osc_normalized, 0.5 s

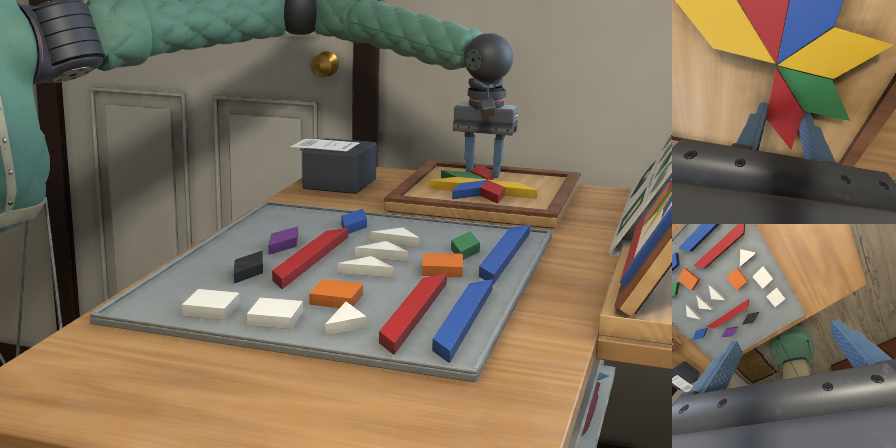R 774 -78 448, 0 0 -100, 0 -100 0, 110. L 687 725 40, -1 0 -100, -94 -33 1, 39. Camera 1659 -901 508, -60 74 -29, 77 63 0

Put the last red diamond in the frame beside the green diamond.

[0.000, 0.001, 0.000, 0.000, 0.000, 0.000, -1.00, 0.002, -0.002, -0.013, 0.000, 0.000, 0.000, 0.01]
